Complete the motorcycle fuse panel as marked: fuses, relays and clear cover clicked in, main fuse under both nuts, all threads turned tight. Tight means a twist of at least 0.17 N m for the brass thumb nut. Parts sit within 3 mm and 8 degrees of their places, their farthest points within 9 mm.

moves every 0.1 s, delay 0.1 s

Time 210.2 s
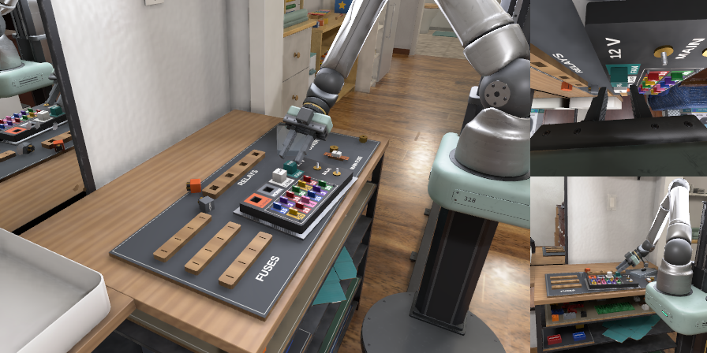C529 R512613465455567442584511447033e581492491

R480495487518499501500
R475499484518499501500
R472499481519498501500
R471500481519498501500
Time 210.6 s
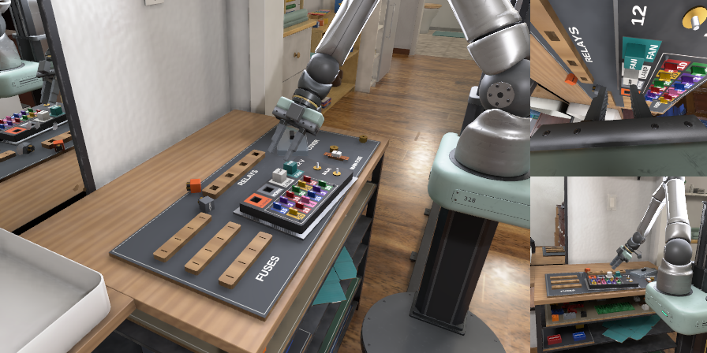C529 R502610459454580461585526454033e576486478

R470500482518498501500
R474500484516499500500
R477500484514499500500
R478500486514499500500e483499449
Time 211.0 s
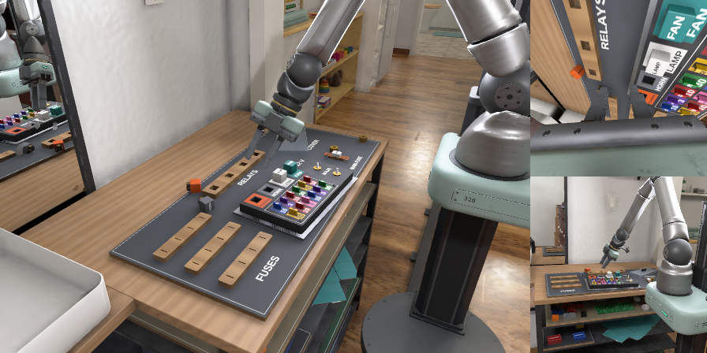C529 R490610451455588482586537465033e567485460

R479500487513499500500e484502446
R480500486512498499500e486504443
R480501486513498499500e488508440
R479501485514498499500e490513436
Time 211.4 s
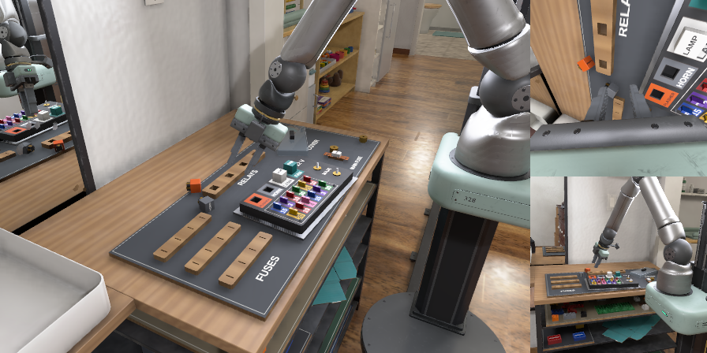C529 R479610445456590501587543477033e561487435

R478501484514499499500e492519435
R478504485515499499500e492526434
R479508486517498498500e492534432
R482514488519498498500
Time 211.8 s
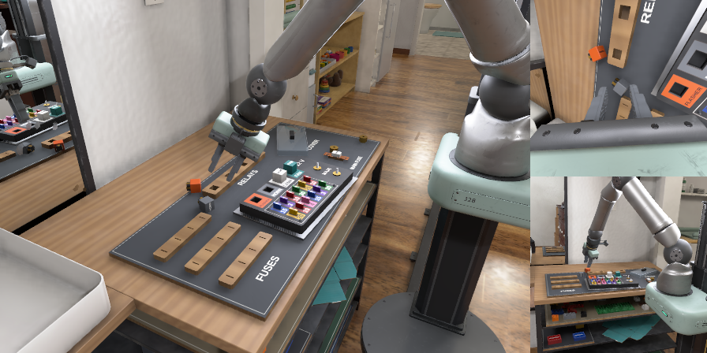C529 R471612439458589517589544487033e557498407

R487519491519498498500
R494519495515498498500
R498515499511498499500
R500508501513486493500
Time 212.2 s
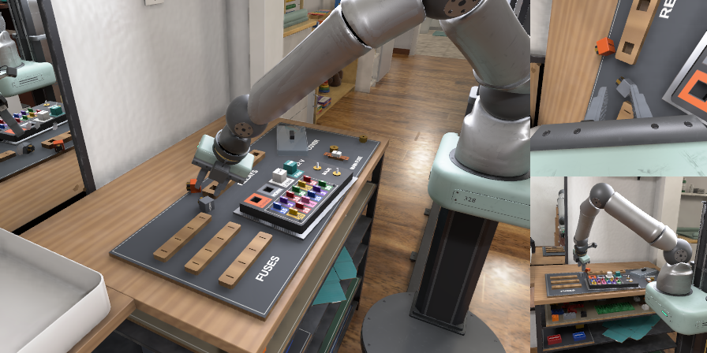C529 R466619436460584538590543501033e555515386

R501503500518468484500
R501501500521458480500
R500501500521457479500
R500500499515470485500
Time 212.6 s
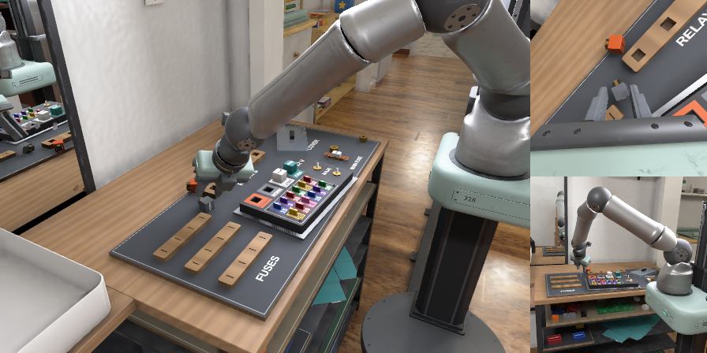C529 R466620436460582541583514554033e554513390

R500500501506488494500
R500500499
hold
hold
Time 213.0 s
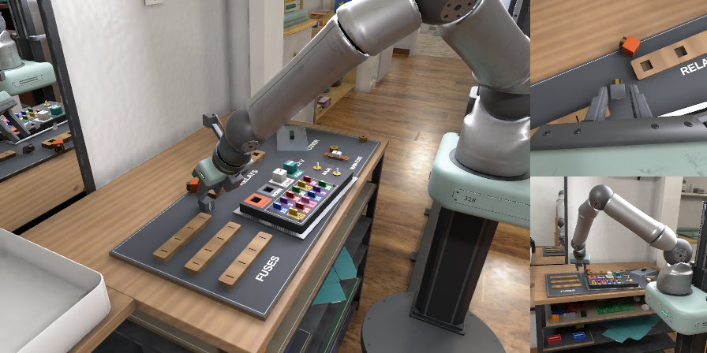C529 R466620436460582541572500570033e554512391

R499503500500500500500
R498508500
R498512500
R499512500
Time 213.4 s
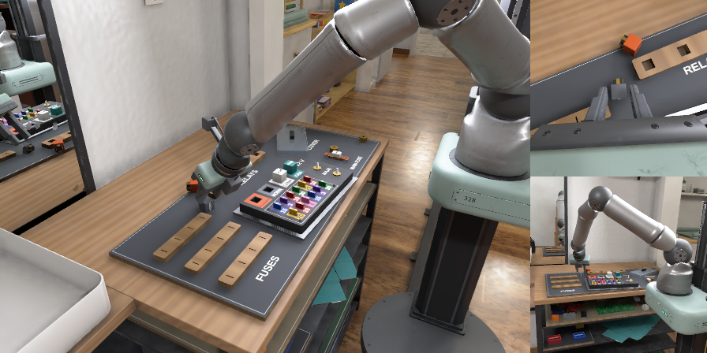C529 R465623436460582541572500570033e552515391

R500510500
R500506500
R500503500
hold
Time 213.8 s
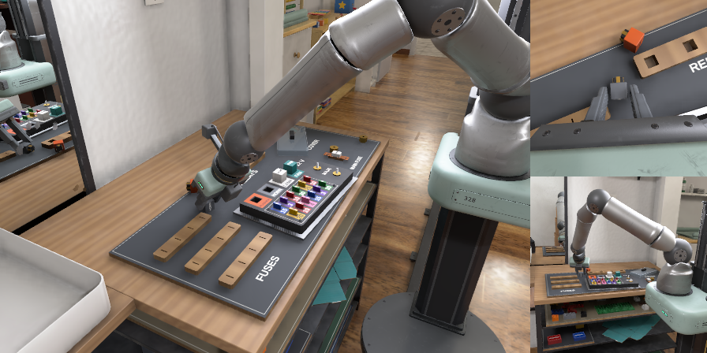C529 R465626436460582541572500570033e551517390

R500501500
hold
R500500500500500500467
hold
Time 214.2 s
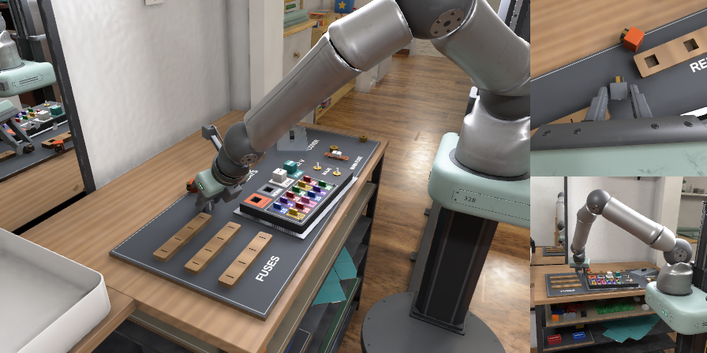C529 R465627436460582541572500570024e551517390

hold
hold
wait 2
R500493500496502501500
R500485500491504503500
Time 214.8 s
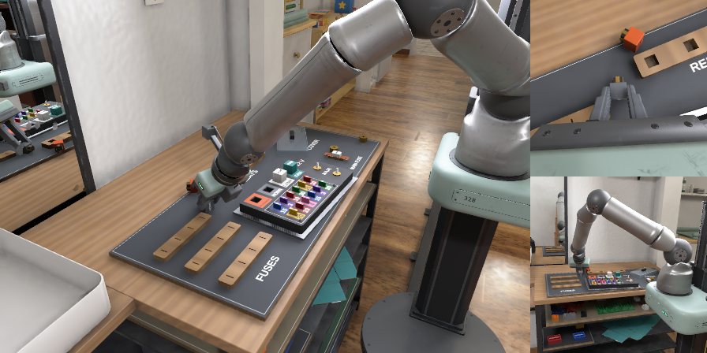C529 R465625436460583540573502569024e551515392

R502478501487506504500
R504474502485507504500
R507475503484508504500
R509478503483508503500
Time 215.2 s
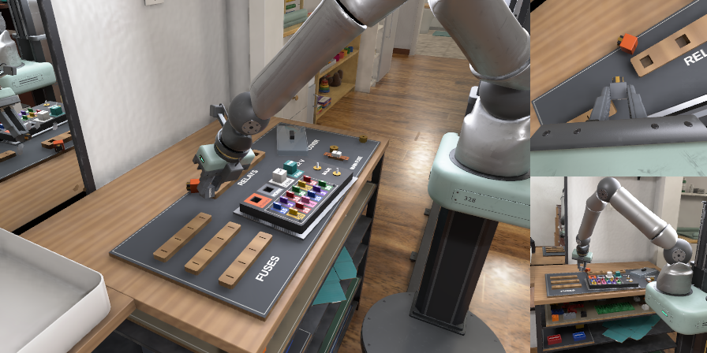C529 R467615436458587526579521558024e554501406

R511486503483508503500
R514492504483509503500
R515497504484508502500
R514498505484508501500
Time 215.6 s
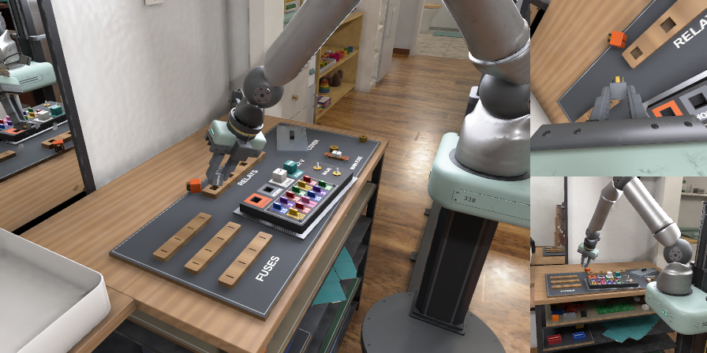C529 R473611438456589509584537540024e558490425

R513499505483508501500
R514500504483508500500
R514500504483508500500
R514500504483508500500
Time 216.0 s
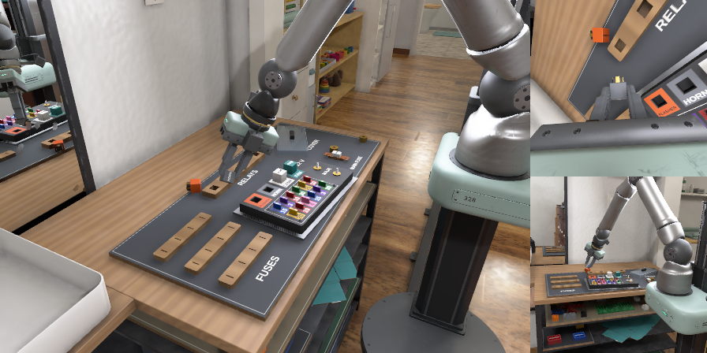C529 R480610440455589490587546515024e561487448

R514500505483508499500
R514501504483508498500
R514500504483508498500
R515500504483508498500
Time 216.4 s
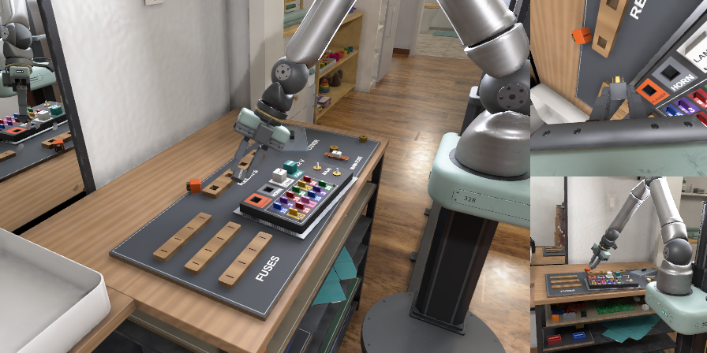C529 R485611442455586475589546495024e566490472

R514500505483508498500
R513500504483507497500e516517546
R514500504483507496500e516518541
R514500504483507496500e518520540
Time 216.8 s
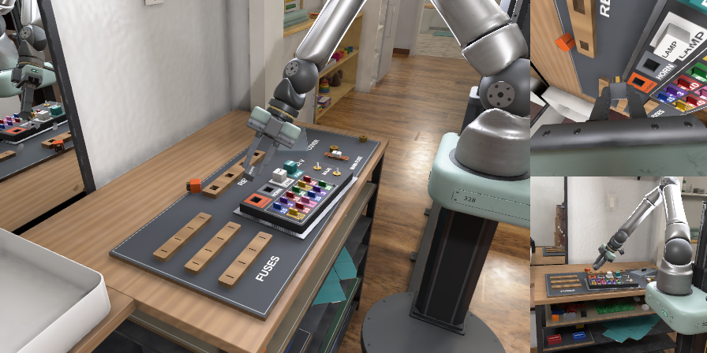C529 R491610443454579459589537473024e574496492

R514500505483507496500e518521538
R514500504483507495500e518521534
R513501503483506495500e516521529
R510502503483506495500e513522526
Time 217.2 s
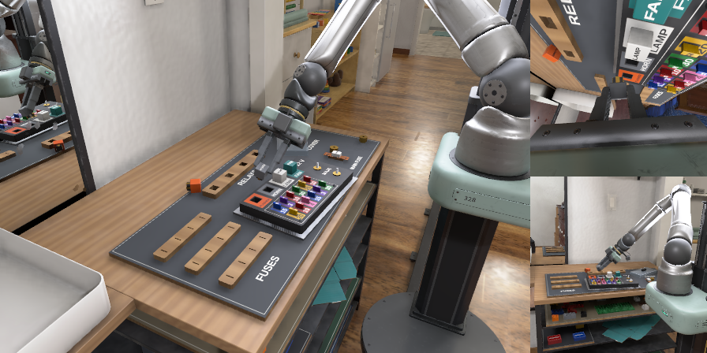C529 R497610445454570445587522456024e582506507

R507507503483505494500e509526525
R505512502484505494500e504530523
R503513500488504495500e501527518
R501511500492502497500e499520512
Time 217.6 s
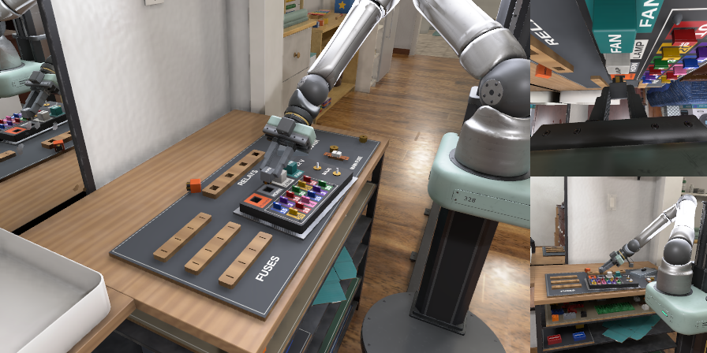C529 R500614446455559433584504446024e584517516

R500507501496501498500
R500502500
hold
hold
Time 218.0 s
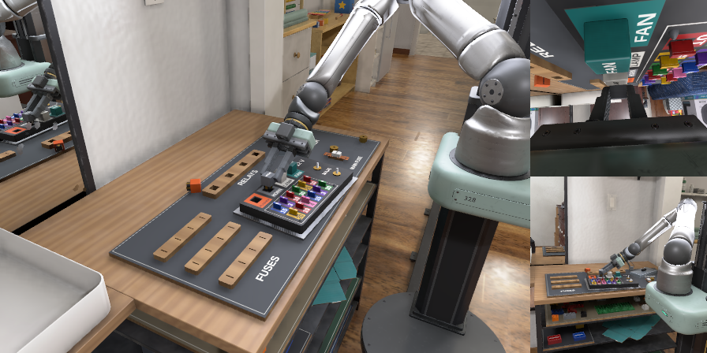C529 R500616446455557431584500446024e583520517

R500502500
R500504500
R500505500
R500506500
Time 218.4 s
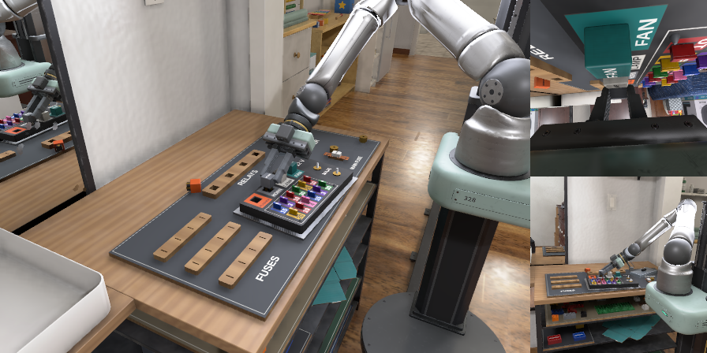C529 R500618446455557431584500446024e583521518

R500507500
R500508501
R500510501
R500512500
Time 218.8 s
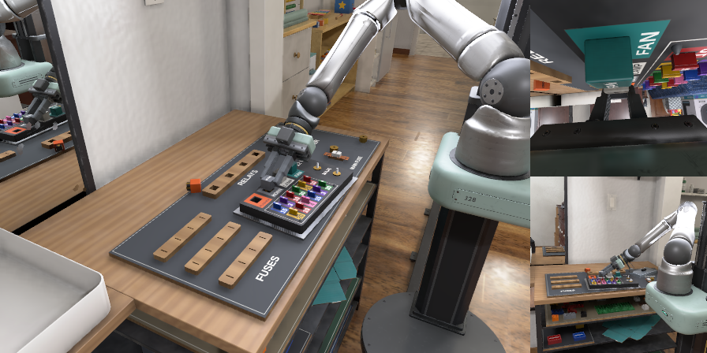C529 R500619446455556430584501446024e583524520

R500514500
R500516500
R499516500
R499513500
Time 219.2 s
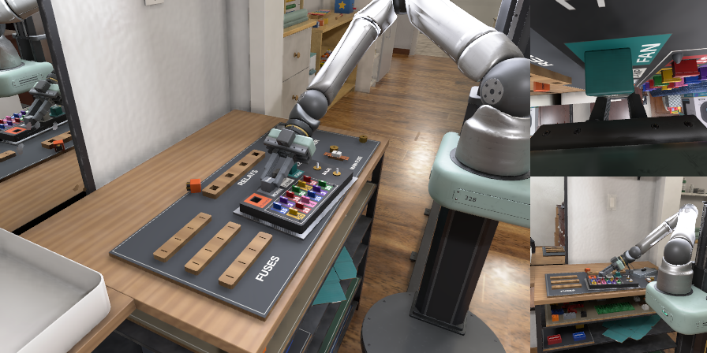C529 R500620446455555430584501446024e583526520

R500506500
R500500500
R500499500
hold
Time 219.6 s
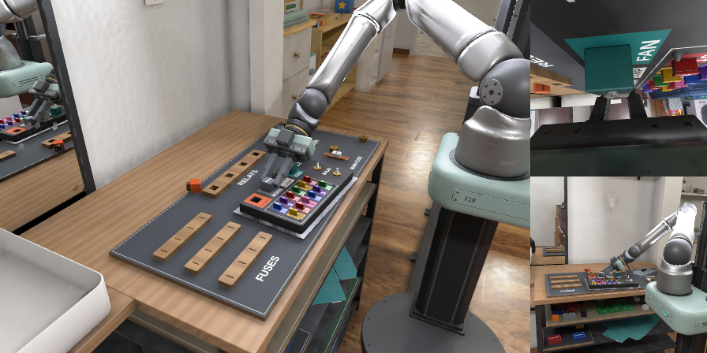C529 R500620446455557431584500446024e583524519

hold
R500499500499500500510
R500499500499500500509
hold
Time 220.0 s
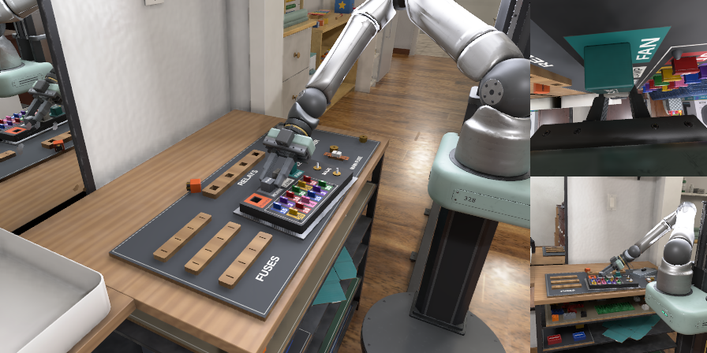C529 R500620446455557431584500446033e583524519

hold
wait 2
R500493500504498500500
R499485501509495500500
R494480501513493499500
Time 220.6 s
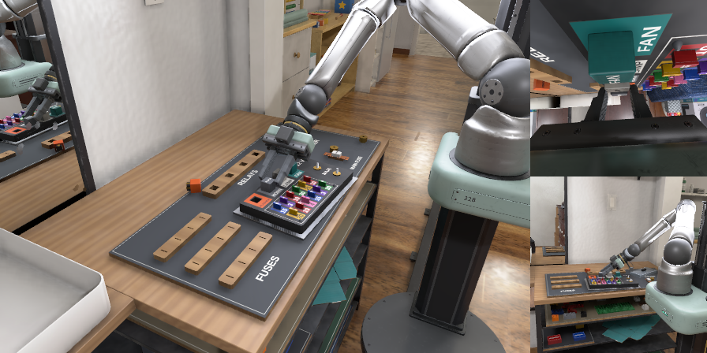C529 R499615446459563434587504450033e581516514

R486478503514491498508
R475482505514489498500
R466488507515489498500
R458494509515489497500
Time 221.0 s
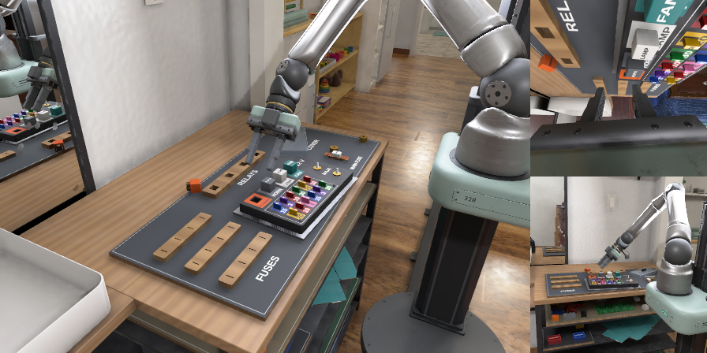C529 R489609448470576443593510464041e570500492

R453497510514489497500
R450501511513488497500
R451503511513488497500
R455508510512487496500
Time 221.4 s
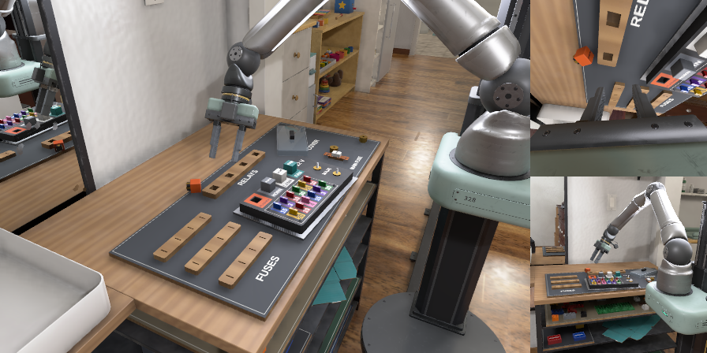C529 R468608453483588455598511484041e552505478

R463513508512487495500
R473519506512487495500
R482521503510487495500
R491518502508490496500
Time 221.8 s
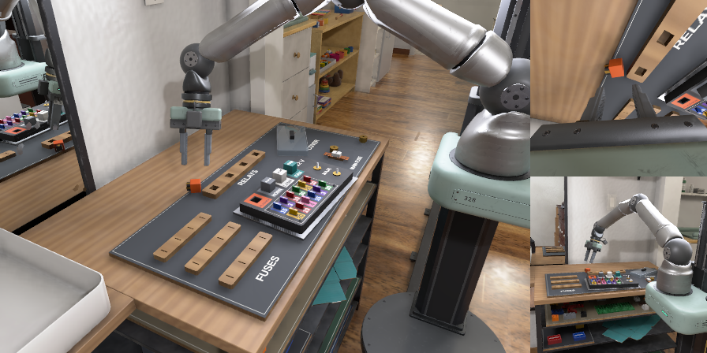C529 R455615456499595469600503506041e538521469

R497513501505493498500
R500506500503496499500
hold
hold
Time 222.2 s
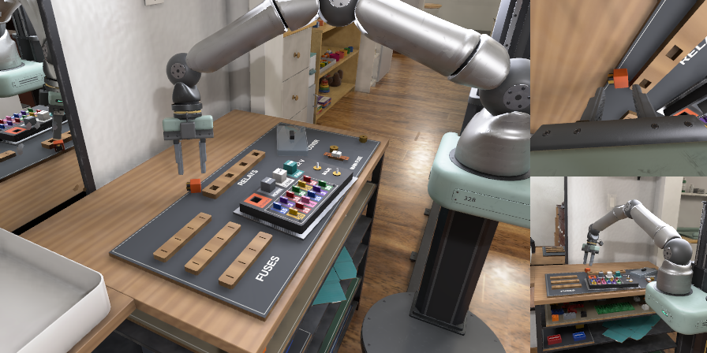C529 R455619456504597475599500513041e535525466

hold
R500507500
R500514500
R500516500
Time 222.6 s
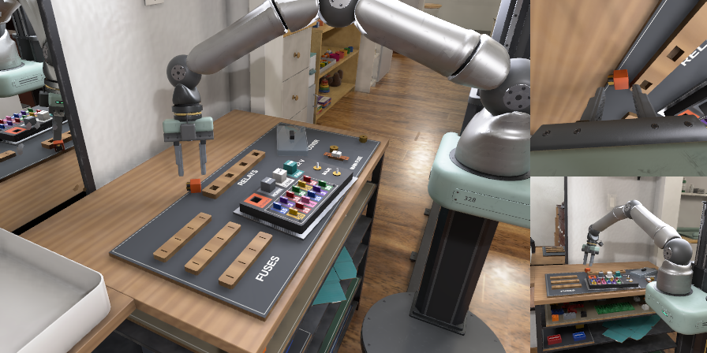C529 R455622456503597475599500513041e534527466

R500513500
R500508500
R500505500
hold
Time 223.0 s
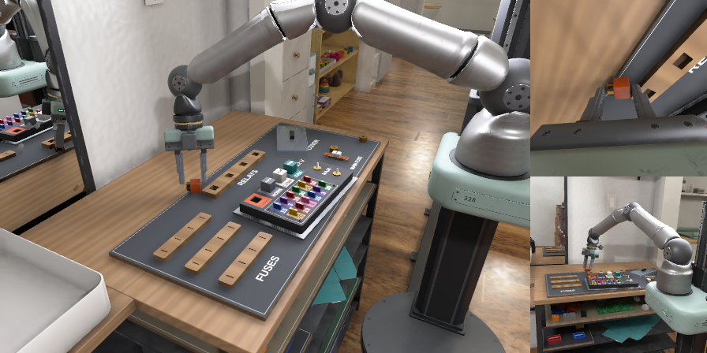C529 R455626456503597475599500513041e534529466

R500501500
hold
hold
R500500500499500500460
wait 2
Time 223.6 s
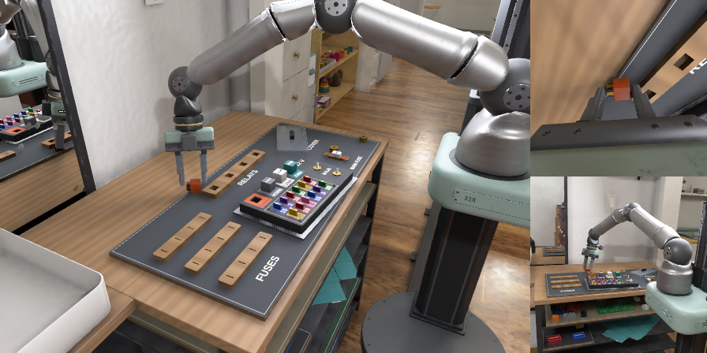C529 R455626456503596474599500513033e534529467

hold
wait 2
R500494500501505500500
R500487499501510500500
R500482497501513500500
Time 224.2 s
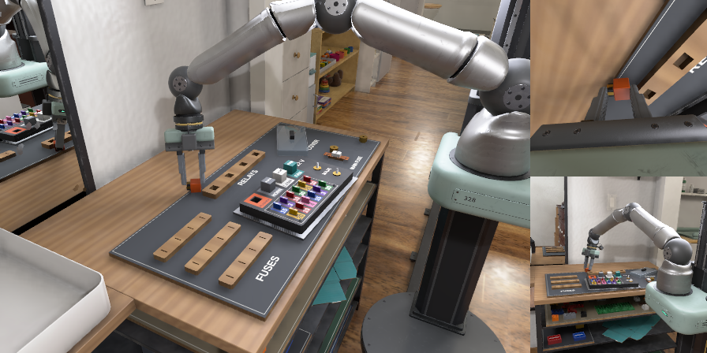C529 R455623456501597474600500506032e535526466

R499482496501515500500
R499488493501517500500
R499495491500517500500
R499499487500517500500
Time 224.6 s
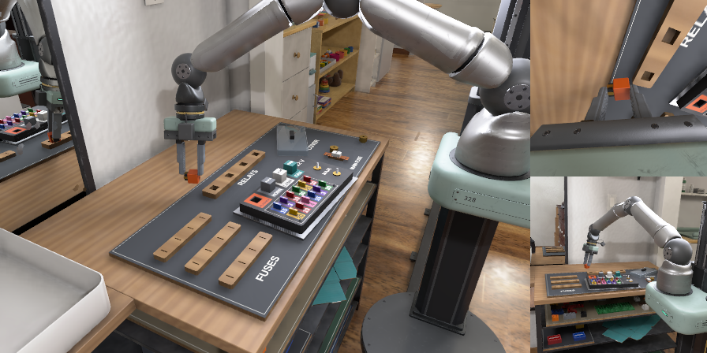C529 R454618454496597476599500484032e537519463

R498499486500517500500
R498501486500517500500
R498504489499516500500
R499510492499516501500
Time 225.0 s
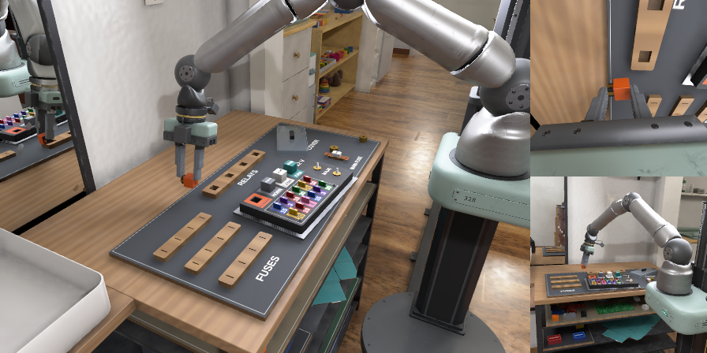C529 R453618448490597477591500459032e538516458

R500515495499516501500
R500515497499513500500
R500512500499509500500
R500508500
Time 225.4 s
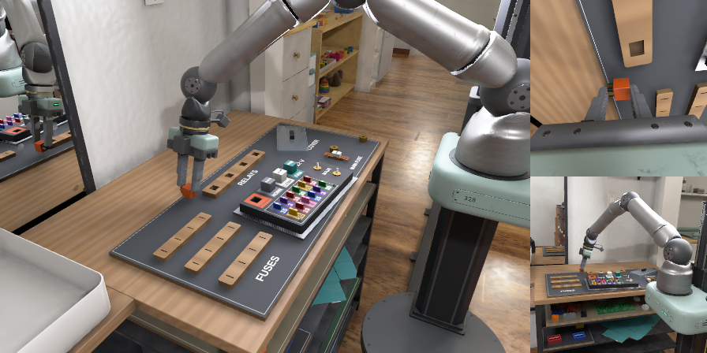C529 R453624446484596479580500440032e537516456

R500505500500501500500
hold
hold
R500501500500500500510
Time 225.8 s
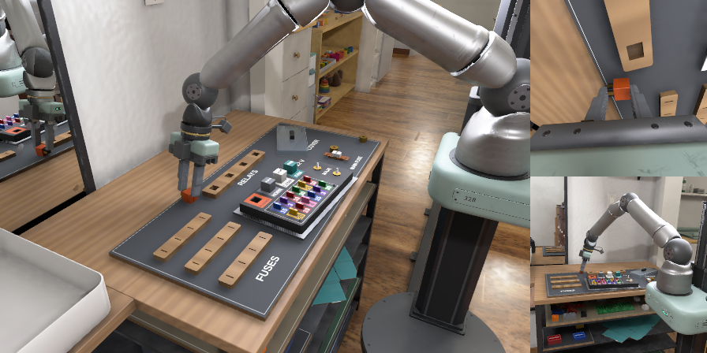C529 R453626446484596479579500438032e536517456

R500501500500500500509
hold
hold
hold
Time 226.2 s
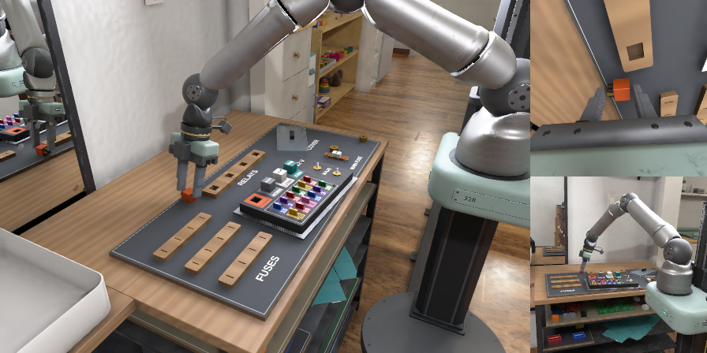C529 R453626446484596479579500438041e536517456

hold
R500492500
R500486500501496501500
R500490500504478505500
R500498500507458509491
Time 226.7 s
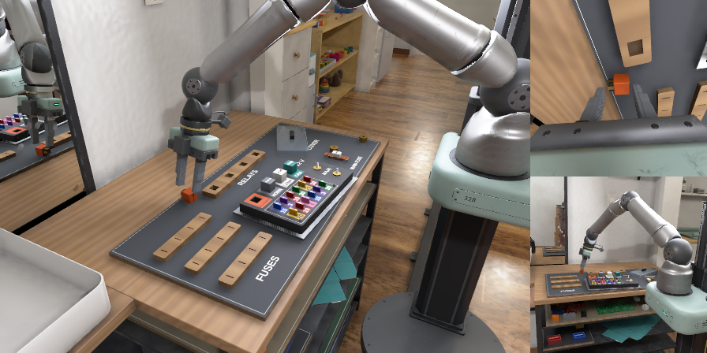C529 R453622446484596479587504450041e538515457

R500500500508450511500
R500500500508448512500
R500500500509448512500
R500499500509452511500
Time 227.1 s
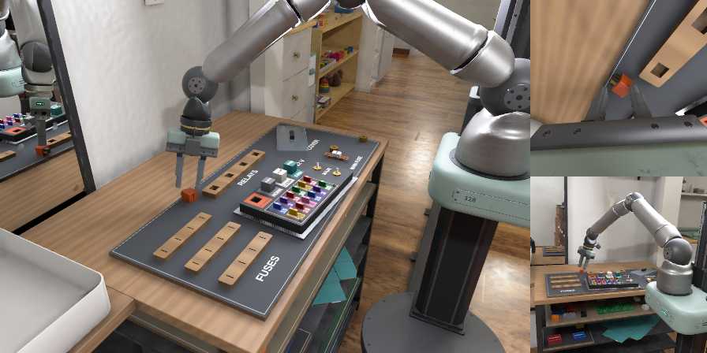C529 R453623446483596479593522528032e539517464

R500496499510469509500
R500494500511487508500
R501495499513495509500
R501499500515497509500
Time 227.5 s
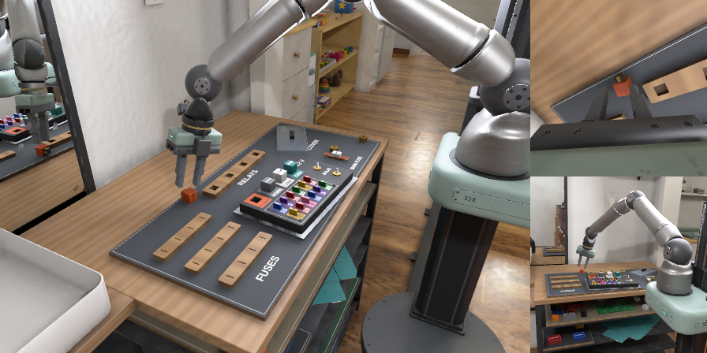C529 R453621446476597490577525559032e541511461

R501501499516497509500
R501500498516497509500
R501499499516497509500
R502500499516496508500
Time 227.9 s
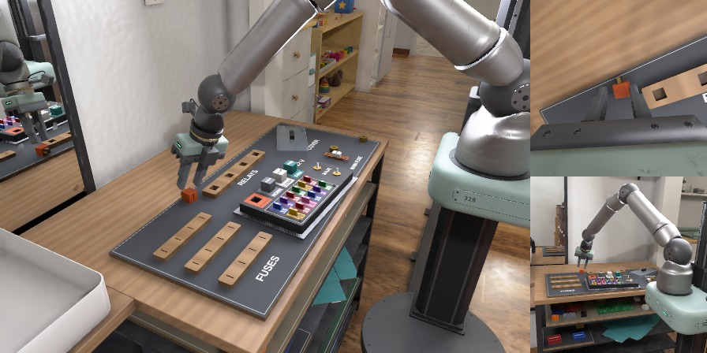C529 R454621445463592512570520568032e542505442

R502501499517496508500
R501501499517497508500
R501500498517497508500
R501500500517498507500
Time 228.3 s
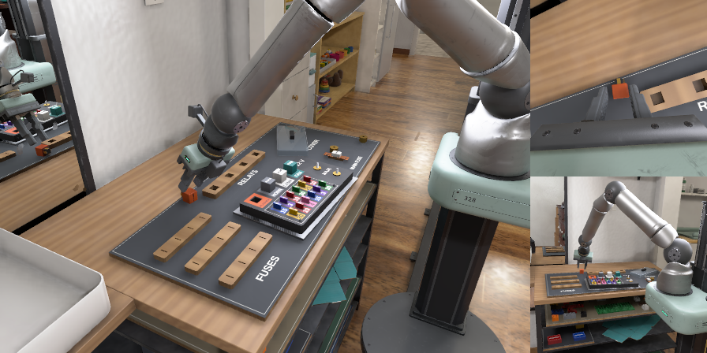C529 R455621445451582531564510576032e545508414

R501500499515498506500
R500500500513498505500
R500499500508499503500
hold
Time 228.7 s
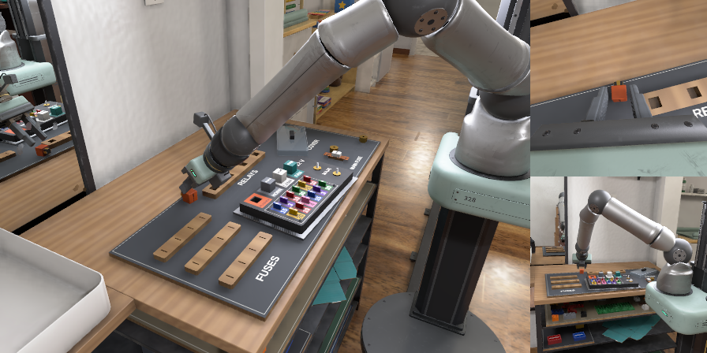C529 R455621444445571543562500579032e549518392

hold
R500501500
hold
hold
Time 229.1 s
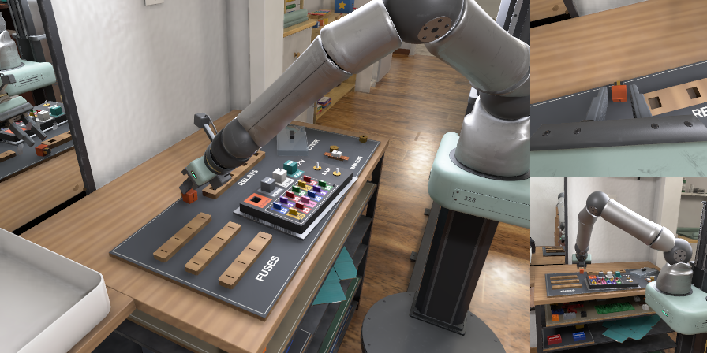C529 R455621445445571544562500579032e549519392

R500507500
R500513500
R500514500
R500512500
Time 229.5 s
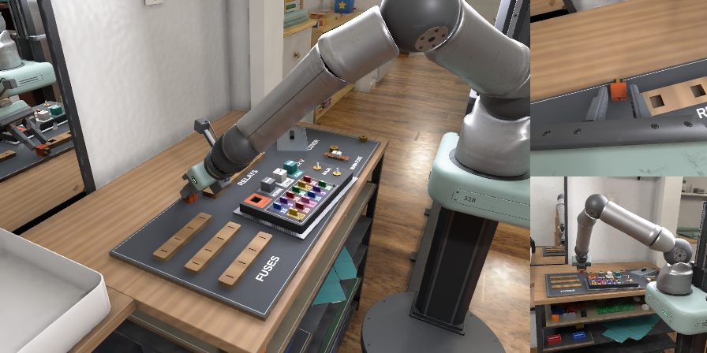C529 R455625445445571544562500579032e548523390

R500509500
R500505500
R500503500
hold
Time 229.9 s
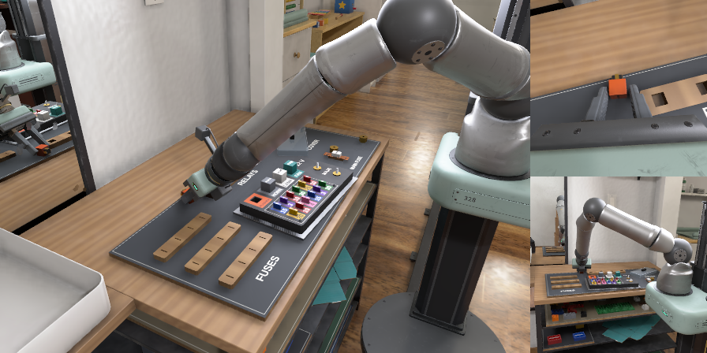C529 R455628445445571544562500579032e547525389

hold
hold
R500499500500500501467
hold
R500500500500500500500
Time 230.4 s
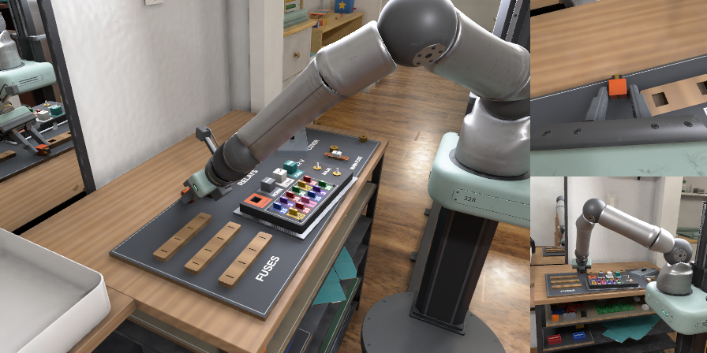C529 R455628445444570544562500579032e547526388

hold
hold
hold
hold
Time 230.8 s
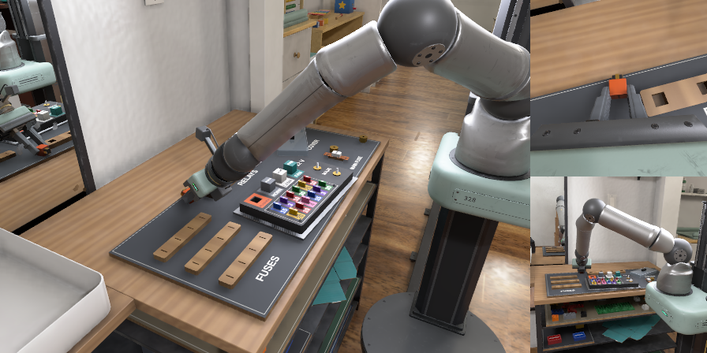C529 R455628445444571544562500579024e547526389

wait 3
R500493499495502501500
R500485499490504502500
R502479501486506502500
R505475500484507502500
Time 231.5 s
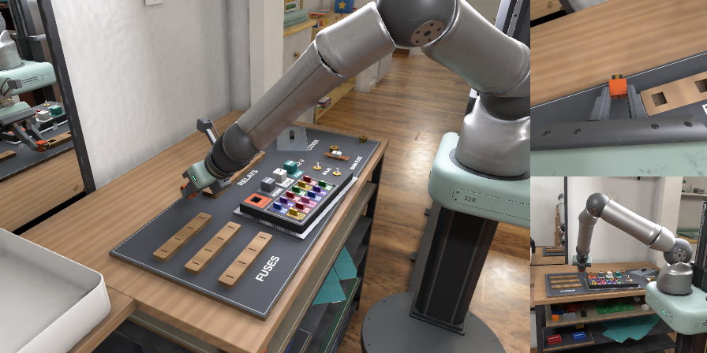C529 R455622445445575537566512574024e547516397

R508472498483507502500
R510474497482507502500
R512481497482508501500
R515488496483508500500
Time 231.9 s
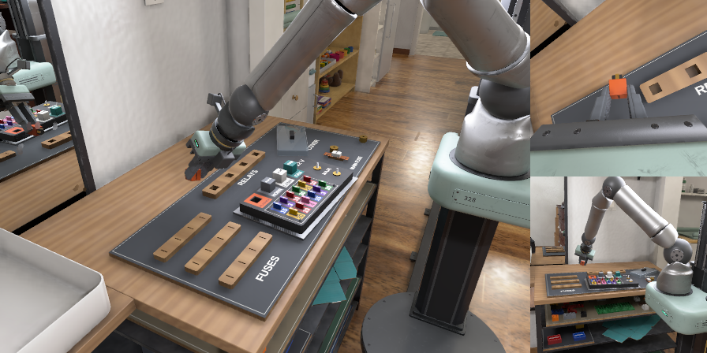C529 R459611444446581523574532560024e552498416

R515494495483508500500
R515498496482509500500
R515500496482509499500
R515500496483508499500
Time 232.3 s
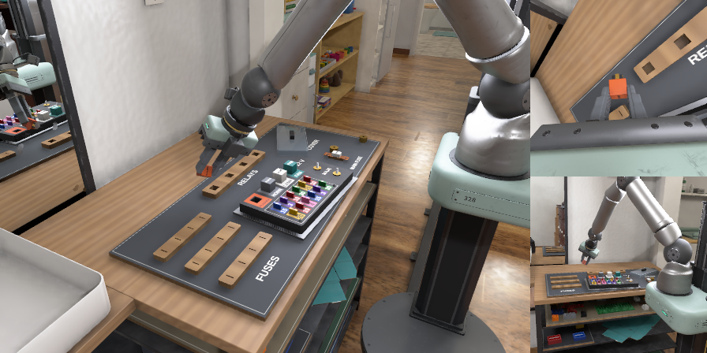C529 R466610441448585508580546539024e556491433

R515500496483508499500
R516500496483509498500
R516500496483509497500
R515500496483508497500
